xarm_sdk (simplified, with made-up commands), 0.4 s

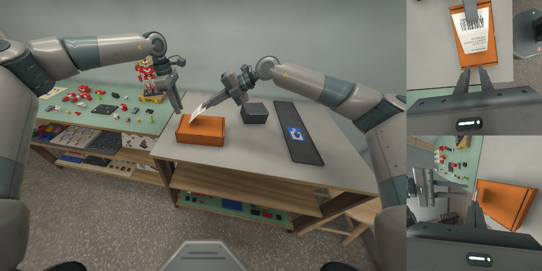R 637 -10 176, 10 78 -62, -8 -61 -79, 0. L 669 113 137, -3 -21 -98, -99 15 -1, 26. Base. Head 0 45. Camera 137 -1 498, 71 0 -71, 0 -100 0
right.set_servo_cartesian([636.6, -9.6, 175.6, -128.1, 0.1, -7.4])
right.set_gripper_position(1)
left.set_servo_cartesian([668.7, 112.9, 137.0, -179.7, -12.1, -98.7])
left.set_gripper_position(173)
base.move(0.0, 0.0, 0.0)
head.move(0.1, 44.9)

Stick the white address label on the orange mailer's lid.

right.set_servo_cartesian([636.5, -9.8, 154.5, -128.1, 0.1, -7.5])
right.set_gripper_position(0)
left.set_servo_cartesian([652.6, 95.6, 133.6, -179.8, -10.1, -97.6])
base.move(0.0, -0.1, 0.0)
